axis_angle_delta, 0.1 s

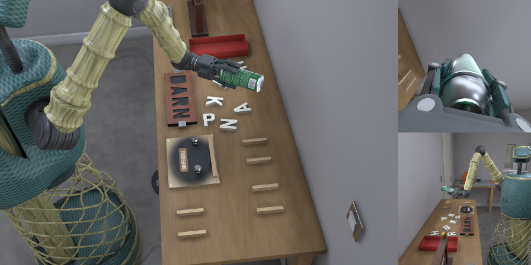R 737 -320 319, 51 -86 -1, 1 0 100, 64. Camera 6 -1323 1470, 31 56 -77, 85 -53 -4

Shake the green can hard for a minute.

position: -4.8 7.8 0.1; rotation: -0.14 -0.03 0.99 0.5; gripper: 5.4
